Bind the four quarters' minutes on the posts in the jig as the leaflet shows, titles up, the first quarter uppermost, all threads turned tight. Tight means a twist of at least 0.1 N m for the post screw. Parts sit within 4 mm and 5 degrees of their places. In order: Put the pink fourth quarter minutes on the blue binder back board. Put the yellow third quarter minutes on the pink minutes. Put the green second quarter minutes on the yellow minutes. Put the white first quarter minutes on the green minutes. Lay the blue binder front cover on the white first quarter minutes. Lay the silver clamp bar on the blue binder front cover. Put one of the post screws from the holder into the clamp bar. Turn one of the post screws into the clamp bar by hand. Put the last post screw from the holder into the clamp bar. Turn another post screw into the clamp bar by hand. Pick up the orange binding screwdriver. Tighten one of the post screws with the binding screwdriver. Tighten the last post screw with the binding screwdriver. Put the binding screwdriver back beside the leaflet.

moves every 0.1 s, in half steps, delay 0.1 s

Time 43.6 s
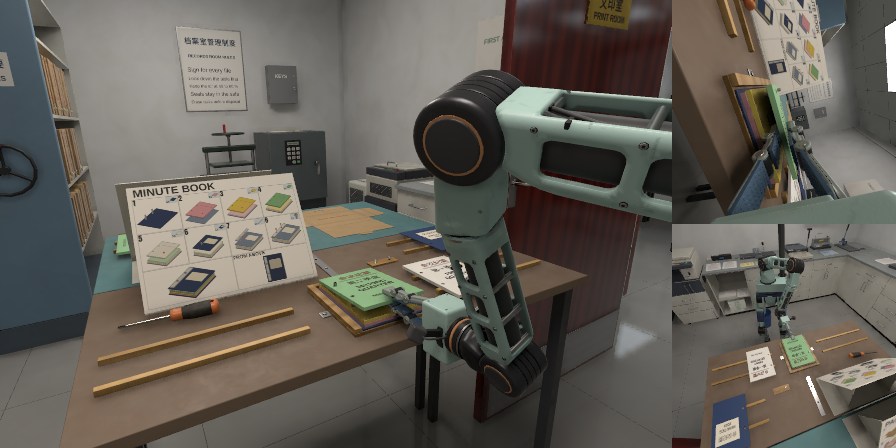C516 R526590428452507587496400506018e533503348

R503498497481500490500
R505498495479500489500
R507498494476500487500
R512496489476500487500
R516496482478500487500
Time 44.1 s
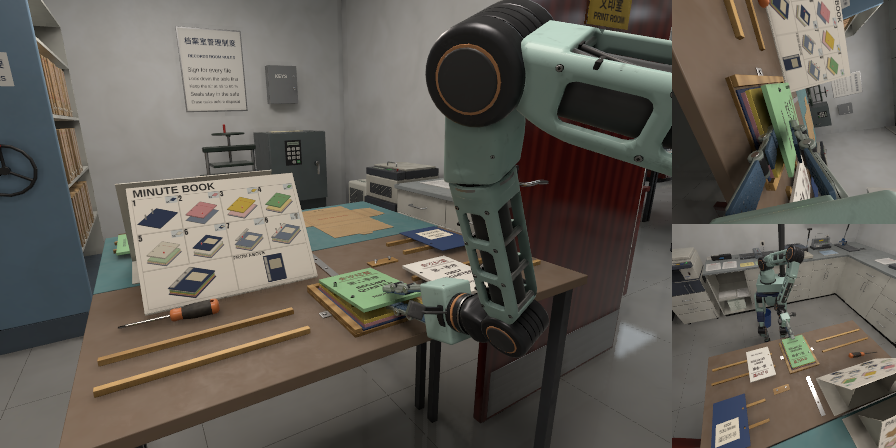C516 R527589427454528584487404525023e536489344

R521496477483500490500e514452480
R525494474488500493500e511466485
R530488468e512470489
R530480468498500499500e512474491
R520486481e509482494
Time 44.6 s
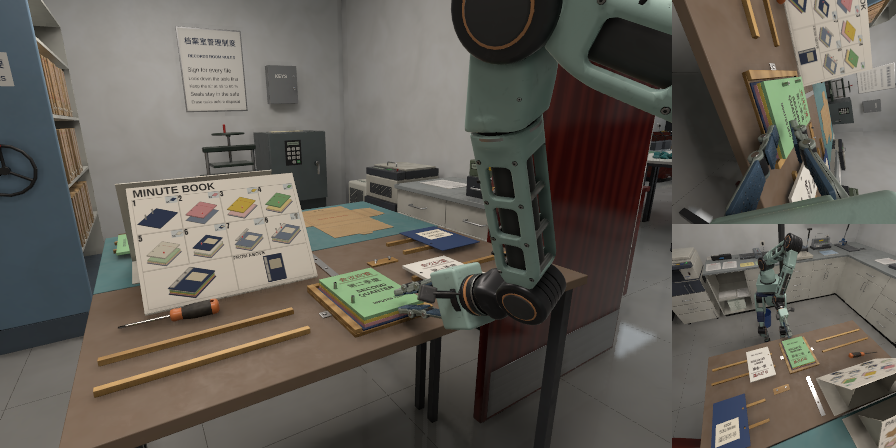C516 R534587419457543579479410538022e541475339

Re501494498
hold
R498500500
hold
hold
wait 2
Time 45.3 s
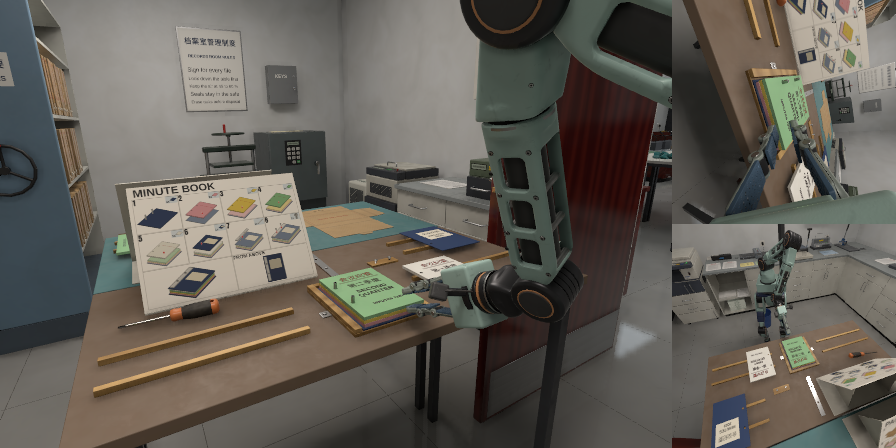C516 R535586418457543579479410538023e541474339

hold
R536496522498500499528
R573492547496500499500e543494541
R589492557496500499500e548496546
R586494554495500497500e550500546
R586496554495502497500e549502544
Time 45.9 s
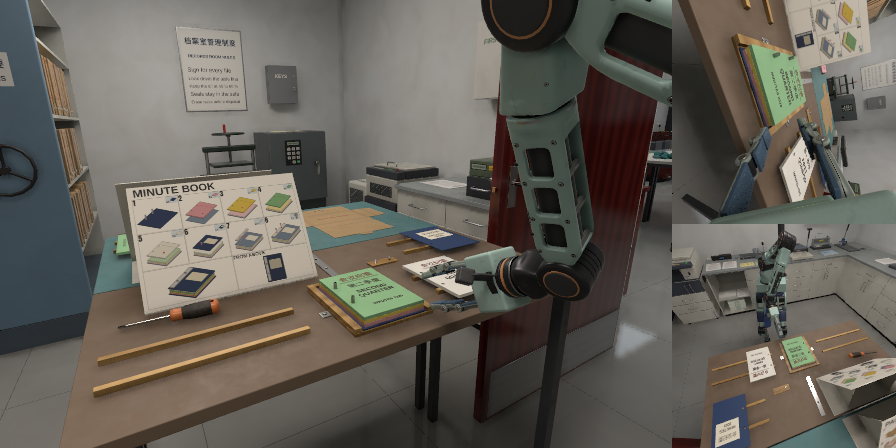C516 R550585427457546578478411540051e548474346

R586498554495502497500e549508542
R586502554e549512542
R586504554496500499500e551516543
R586506554495500497500e548518540
R586508554495502497500e548522538
